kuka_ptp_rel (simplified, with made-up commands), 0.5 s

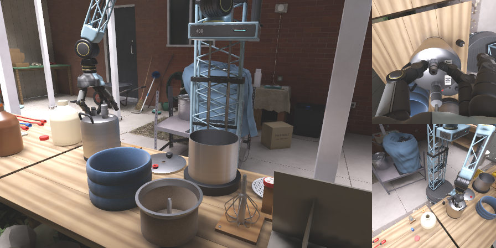R joints 31 66 -18 95 41 25 127, 542 -465 224, 0 0 -100, -92 39 0, 23, tips 0 -26 176, 30 106 171, 0 21 177, -30 104 172. Torso joints 823. Camera 1492 297 507, -91 -29 -29, -31 95 1

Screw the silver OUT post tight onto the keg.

PTP_REL {A1 -4.17, A2 1.55, A3 -5.65, A4 -0.14, A5 9.15, A6 3.47, A7 26.81}
GRIP(25.3)
SET_thumb({thumb_x 0.0, thumb_y -11.9, thumb_z 3.4})
SET_index({index_x 0.0, index_y 2.2, index_z -1.6})
SET_middle({middle_x 0.0, middle_y 15.8, middle_z 4.7})
SET_ring({ring_x 0.0, ring_y 2.7, ring_z -1.9})
